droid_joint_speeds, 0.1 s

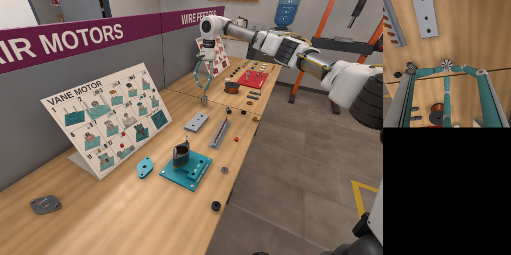R joints 93 84 -77 53 -98 100 -149, 433 -741 967, 0 0 -100, 46 -89 0, 23, tips 0 -18 200, 16 9 199, -16 9 200. Torso joints 311. Base. Camera 463 168 1377, 3 -79 -61, -100 -6 4

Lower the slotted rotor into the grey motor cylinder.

[-0.11, 0.01, -0.03, 0.00, 0.07, -0.12, 0.00, 0.87, 0.000, 0.000, 0.000, 0.000, 0.000, 0.000, 0.000, 0.000, 0.000, 0.000, 0.000, 0.000, 0.00]
